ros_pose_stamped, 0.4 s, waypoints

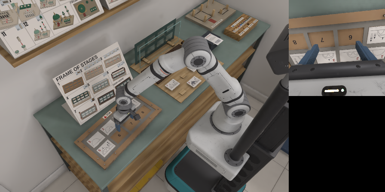R 429 378 84, 0 1 -100, -7 100 1, 93. Base. Camera -80 797 1129, 42 -46 -78, -72 -69 2
pose: {position: {x: 0.4287, y: 0.3780, z: 0.0843}, orientation: {x: -0.037, y: 0.999, z: 0.004, w: 0.001}}
gripper: {position: 0.0929}
base: {forward: 0.0000, left: 0.0000, turn_left: 0.000}

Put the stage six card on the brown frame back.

pose: {position: {x: 0.4347, y: 0.2178, z: 0.0840}, orientation: {x: -0.028, y: 1.000, z: 0.001, w: 0.001}}
base: {forward: -0.0001, left: 0.0000, turn_left: 0.000}
